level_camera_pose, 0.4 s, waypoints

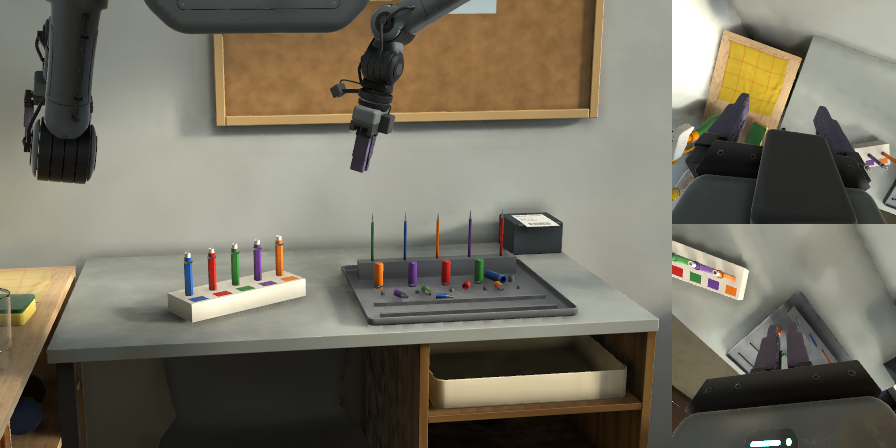R 48 330 1940, -21 97 8, 37 0 93, 14. L -546 253 1868, -24 90 37, 94 12 30, 94. Base. Camera 579, 0 23 97, 100 0 0
R512582735479597508537500593014 L363563717476590537594512530094 B500500500

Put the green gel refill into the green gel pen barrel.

R519605739500600500538500593014 L363563717476590537594513530094
